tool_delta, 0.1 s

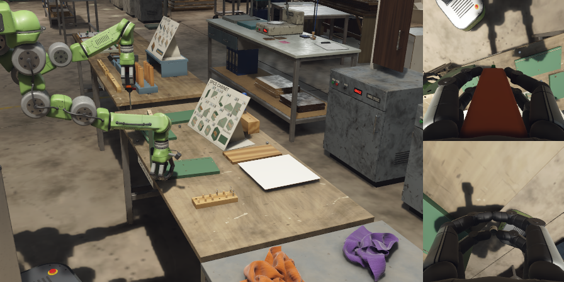R -204 932 1813, 1 100 1, -44 1 -90, 0, tips 18 -8 130, 18 5 130, -18 12 131, -18 -12 131. L -386 616 2174, 0 100 1, -3 -1 100, 35, tips 19 25 145, 18 -26 146, -18 -25 146, -18 26 146. Base. Camera 988, 0 39 92, 100 0 0

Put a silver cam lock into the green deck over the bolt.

R494502500502504498500t500501499i500497499m500496498r500504498 L500500499500500500485t499468485i501543478m501543477r501458479 B500500500
